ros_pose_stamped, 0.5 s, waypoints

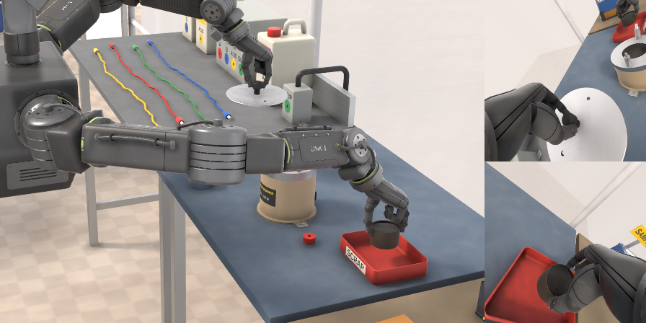R 664 -369 81, 0 0 -100, 97 -26 0, 34, tips 13 8 104, 12 71 105, 6 38 53, -8 36 47, -18 35 43. L 604 139 216, 0 0 -100, -87 49 0, 8, tips 13 -25 104, 13 -53 105, 6 -38 53, -9 -36 47, -18 -35 43. Base. Camera -124 -1529 836, 35 84 -41, 93 -37 2
right_pose: {position: {x: 0.6641, y: -0.3688, z: 0.0814}, orientation: {x: 0.792, y: 0.610, z: 0.000, w: 0.000}}
right_gripper: {position: 0.0339}
right_thumb: {thumb_x: 0.0131, thumb_y: 0.0081, thumb_z: 0.1045}
right_index: {index_x: 0.0121, index_y: 0.0711, index_z: 0.1052}
right_middle: {middle_x: 0.0057, middle_y: 0.0381, middle_z: 0.0526}
right_ring: {ring_x: -0.0083, ring_y: 0.0358, ring_z: 0.0465}
right_little: {little_x: -0.0184, little_y: 0.0350, little_z: 0.0427}
left_pose: {position: {x: 0.6043, y: 0.1386, z: 0.2163}, orientation: {x: 0.503, y: -0.865, z: 0.001, w: 0.000}}
left_gripper: {position: 0.0080}
left_thumb: {thumb_x: 0.0127, thumb_y: -0.0250, thumb_z: 0.1038}
left_index: {index_x: 0.0127, index_y: -0.0534, index_z: 0.1050}
left_middle: {middle_x: 0.0056, middle_y: -0.0378, middle_z: 0.0530}
left_ring: {ring_x: -0.0089, ring_y: -0.0358, ring_z: 0.0470}
left_little: {little_x: -0.0184, little_y: -0.0353, little_z: 0.0429}
base: {forward: 0.0000, left: 0.0000, turn_left: 0.000}

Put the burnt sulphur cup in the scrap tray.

right_pose: {position: {x: 0.6638, y: -0.3684, z: 0.0794}, orientation: {x: 0.794, y: 0.608, z: 0.001, w: 0.002}}
right_gripper: {position: 0.0191}
right_thumb: {thumb_x: 0.0121, thumb_y: 0.0191, thumb_z: 0.1035}
right_index: {index_x: 0.0139, index_y: 0.0594, index_z: 0.1044}
right_ring: {ring_x: -0.0085, ring_y: 0.0351, ring_z: 0.0472}
right_little: {little_x: -0.0181, little_y: 0.0350, little_z: 0.0427}
left_pose: {position: {x: 0.6040, y: 0.1395, z: 0.2168}, orientation: {x: 0.508, y: -0.861, z: -0.003, w: 0.000}}
left_gripper: {position: 0.0000}
left_thumb: {thumb_x: 0.0140, thumb_y: -0.0403, thumb_z: 0.0988}
left_index: {index_x: 0.0149, index_y: -0.0382, index_z: 0.0995}
left_ring: {ring_x: -0.0090, ring_y: -0.0359, ring_z: 0.0467}
left_little: {little_x: -0.0180, little_y: -0.0353, little_z: 0.0430}
base: {forward: -0.0002, left: -0.0001, turn_left: 0.000}
